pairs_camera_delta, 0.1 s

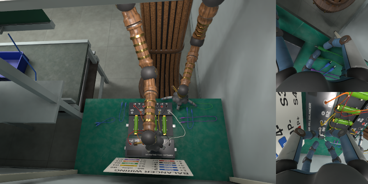R 121 343 1165, 23 35 91, 56 -81 17, 40, tips 0 -30 179, 29 0 179, 0 30 179, -30 0 178. L 362 98 1519, 9 39 91, 24 -90 36, 20, tips 0 20 162, 146 0 157, 1 -20 163, -146 0 157. Base. Camera 1466, -10 -39 -92

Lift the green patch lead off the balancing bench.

R: position x=+0 y=+0 z=+0 grip=+1 thumb thumb_x=+0 thumb_y=+1 thumb_z=+0 index index_x=+0 index_y=+0 index_z=+0 middle middle_x=+0 middle_y=+0 middle_z=+0 ring ring_x=+0 ring_y=+0 ring_z=+0 | L: position x=-6 y=+1 z=+1 rotation rx=+0.2 ry=+0.1 rz=-0.2 grip=+1 thumb thumb_x=+0 thumb_y=+0 thumb_z=+0 index index_x=+0 index_y=+0 index_z=+1 middle middle_x=-1 middle_y=+0 middle_z=+0 ring ring_x=+0 ring_y=+0 ring_z=+0 | base forward=+0 left=+0 turn_left=+0.0
